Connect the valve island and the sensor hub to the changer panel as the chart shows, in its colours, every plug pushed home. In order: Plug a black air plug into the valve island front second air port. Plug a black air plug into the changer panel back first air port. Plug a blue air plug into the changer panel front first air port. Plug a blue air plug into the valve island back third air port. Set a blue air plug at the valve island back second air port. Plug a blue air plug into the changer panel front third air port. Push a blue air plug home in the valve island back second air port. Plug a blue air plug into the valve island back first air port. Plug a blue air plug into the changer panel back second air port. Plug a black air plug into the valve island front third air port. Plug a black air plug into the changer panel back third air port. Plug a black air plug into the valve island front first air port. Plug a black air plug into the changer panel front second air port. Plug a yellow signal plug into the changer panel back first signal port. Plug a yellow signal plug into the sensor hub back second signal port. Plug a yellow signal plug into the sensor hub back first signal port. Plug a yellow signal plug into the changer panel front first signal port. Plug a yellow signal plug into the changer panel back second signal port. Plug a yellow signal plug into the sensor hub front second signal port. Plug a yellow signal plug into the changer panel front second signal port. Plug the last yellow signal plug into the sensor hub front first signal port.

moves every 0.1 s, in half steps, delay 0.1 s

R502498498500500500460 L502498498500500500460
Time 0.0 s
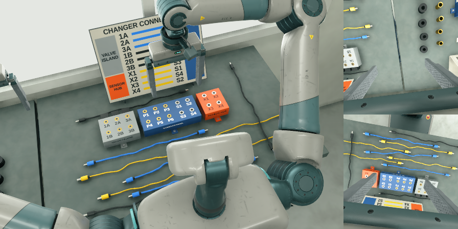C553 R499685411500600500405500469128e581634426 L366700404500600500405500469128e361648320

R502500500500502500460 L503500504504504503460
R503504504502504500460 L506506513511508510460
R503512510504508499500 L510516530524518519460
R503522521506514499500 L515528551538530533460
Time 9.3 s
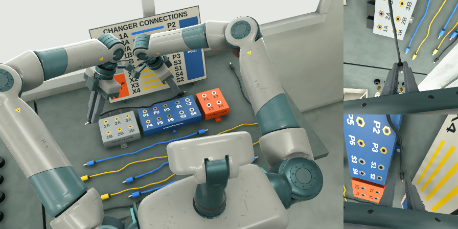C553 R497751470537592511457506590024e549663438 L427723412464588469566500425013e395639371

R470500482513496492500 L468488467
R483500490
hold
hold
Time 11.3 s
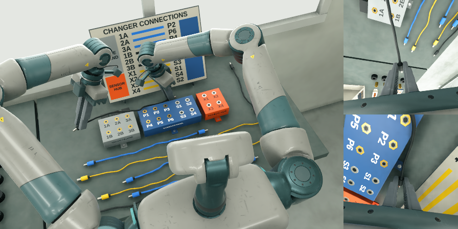C553 R492763466523597506439510578013e555672441 L419721405465588468567500426013e389639364

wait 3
R502496500
R502484498 L504500499505500495500
R502464498 L506502501512500487500
R500428498e503458490 L510504503522502475500
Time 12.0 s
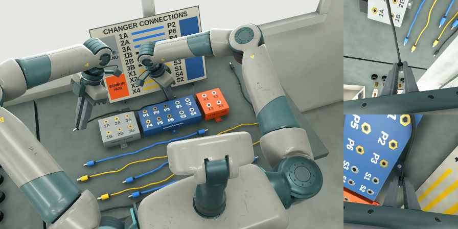C553 R492763467524597506439510578013e555672441 L419721405465588468567500426013e389639364

R499396496497502504500 L514508504532502460500e427524430
R495380491492504513500 L517512506541504449500e404540404
R494382485487506524500 L521516509546502440500e392560389
R491400481481508538500 L524518513551504436500
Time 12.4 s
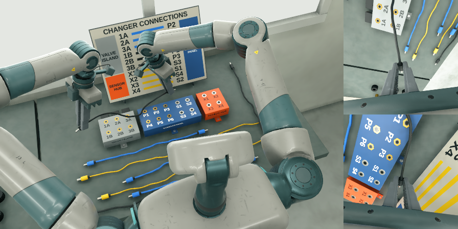C553 R492749466522598505439510579013e557664440 L420723405481596482566499425013e379641354

R485420476474510547500 L528520516551504434500
R480442471468512556500 L530520518551502436500
R474460466465512564500 L532520518551502436500
R471476462462514570500 L534522521549502438500
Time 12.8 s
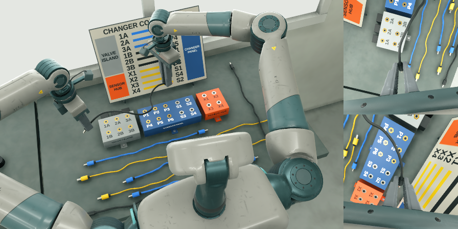C553 R489735463499600492441506581013e570662440 L424726408515598510564498423013e362655334

R469488460462514572500 L538524521548504440500e449606400
R465500457462516574500 L539526523546504444500e463598416
R461510456462516574500 L543528526544502445500
R454520451462514574500 L546534530541502449500
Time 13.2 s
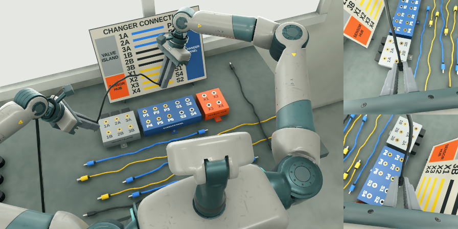C553 R485732458466591476445502584013e588675441 L429730411543585531562498421013e352672317

R446528450462514570500e564644488 L554538535539502451500
R438538449468512560500e536636489 L559544542534500458500
R436542451473510549500e513618490 L561546544527500467500
R443536460e493584495 L553538537517500480500
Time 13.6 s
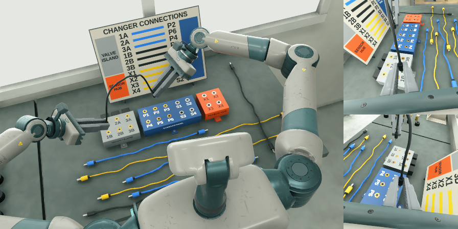C553 R477736450433565463452500587013e600696440 L436735416564561547560499420013e350686312

R458528470492504517500e486552498 L543528528
R474514482 L528516516
hold
hold
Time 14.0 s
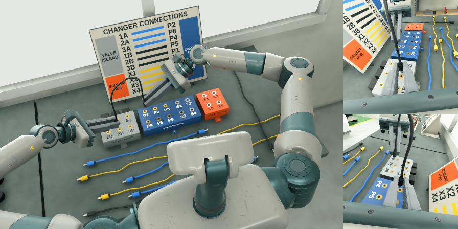C553 R468742444422549460455500589013e600706439 L444742423570548552560500420013e351691318

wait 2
R500498498 L502498498
R500500498 L502500498
R500506502 L498508502502500500500
R499516504498500502500 L496516503502500498500
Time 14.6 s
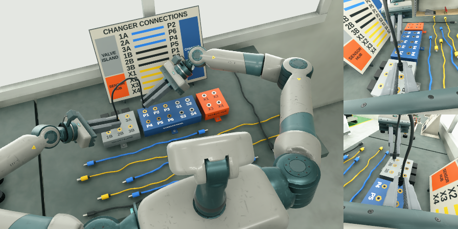C553 R467742444422548460455500589013e599707439 L445742423570548552560500420013e351691319

R499522504 L496524503
R500526502 L498528502
R500526500 L500526500
R502524500 L502524498
